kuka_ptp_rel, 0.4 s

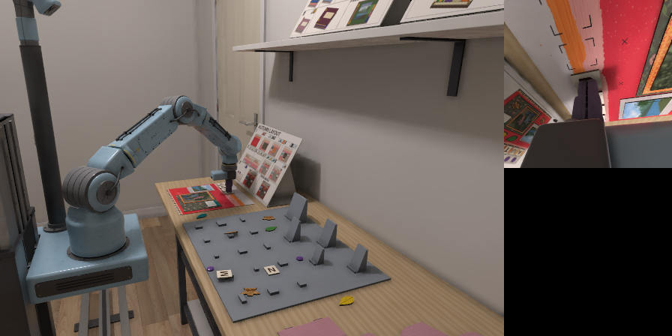R joints -40 59 -9 71 -4 60 101, 581 376 19, -2 3 -100, -100 -2 2, 1. Torso joints 500. Base. Camera 114 -1023 541, 37 89 -28, 93 -38 0

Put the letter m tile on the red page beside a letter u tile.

PTP_REL {A1 1.27, A2 -6.85, A3 -0.31, A4 7.97, A5 0.11, A6 -1.23, A7 -1.94}
GRIP(16.0)
